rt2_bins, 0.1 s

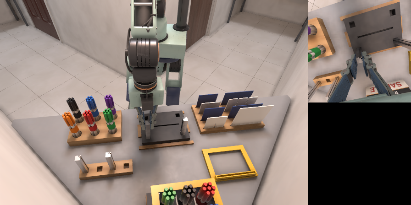R 517 46 115, 0 0 -100, -25 97 0, 15. Base. Camera 887 119 625, -68 -9 -73, -13 99 0

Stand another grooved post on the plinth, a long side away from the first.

0 128 128 128 128 128 128 203 128 128 128
